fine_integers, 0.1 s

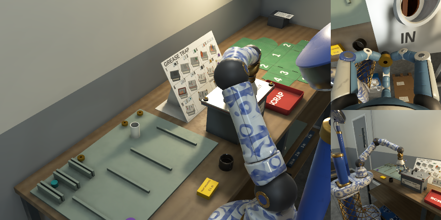R 358 -396 180, 0 -1 -100, -62 -78 1, 23, tips 0 -21 130, 17 9 132, -15 10 131. Base. Camera -134 732 1057, 50 -64 -59, -79 -61 -1
35768,-39568,18031,29613,-10294,-29,2250,0,-2060,13031,1696,925,13173,-1492,977,13111,0,0,0

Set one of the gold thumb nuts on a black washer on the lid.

35942,-39070,17906,26398,-16926,-54,768,0,-1405,12614,845,78,12629,-769,-40,12536,10,6,2
